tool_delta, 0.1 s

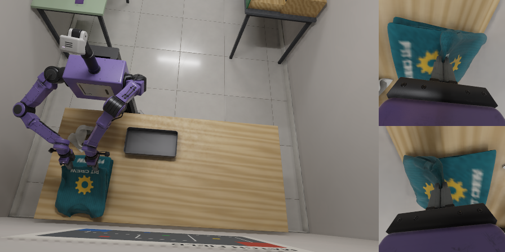R -618 1532 304, -2 90 -44, 3 44 90, 6. L -458 1532 297, -2 90 -43, -3 -43 -90, 5. Base. Camera 2479, 9 92 37, 100 -10 0

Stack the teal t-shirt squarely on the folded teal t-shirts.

R500530512492499500498 L500470512507500500498
